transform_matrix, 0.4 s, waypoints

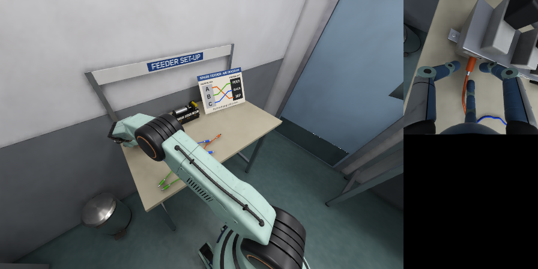R 724 167 49, 49 -18 -85, -13 -98 13, 41, tips 0 -31 146, 21 15 146, -25 14 146. Base. Camera 38 163 681, 57 -41 -71, -58 -81 0
matrix: 0.862 -0.128 0.491 0.724 -0.045 -0.983 -0.178 0.167 0.506 0.131 -0.853 0.049; gripper: 0.041; thumb: 0.000 -0.031 0.146; index: 0.021 0.015 0.146; middle: -0.025 0.014 0.146
base: 0.000 0.000 0.000

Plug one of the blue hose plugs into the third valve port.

matrix: 0.862 -0.128 0.490 0.699 -0.044 -0.983 -0.179 0.163 0.504 0.132 -0.853 0.072; gripper: 0.046; index: 0.026 0.015 0.146; middle: -0.027 0.015 0.147
